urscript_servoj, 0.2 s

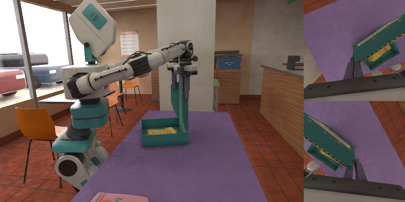R joints 107 18 -89 56 100 -104 10, 574 -147 285, 0 0 -100, 50 -87 0, 9. L joints 108 19 -92 59 -78 103 12, 569 152 285, 0 0 -100, -47 -88 0, 3. Torso joints 296. Base. Camera 321 -1222 529, 6 97 -23, 100 -8 -4
servoj([1.8628, 0.3116, -1.5498, 0.9818, 1.7427, -1.8161, 0.1748]) # right
rq_move(237) # right
servoj([1.8888, 0.3390, -1.6000, 1.0247, -1.3535, 1.7911, 0.2145]) # left
rq_move(249) # left
set_torso([0.296])
set_base([0.000, 0.000, 0.0000])

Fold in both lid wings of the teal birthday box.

servoj([1.8624, 0.3127, -1.5489, 0.9842, 1.7414, -1.8175, 0.2095]) # right
rq_move(247) # right
servoj([1.8886, 0.3411, -1.5998, 1.0256, -1.3516, 1.7902, 0.2523]) # left
rq_move(241) # left
set_base([0.000, 0.000, -0.0001])
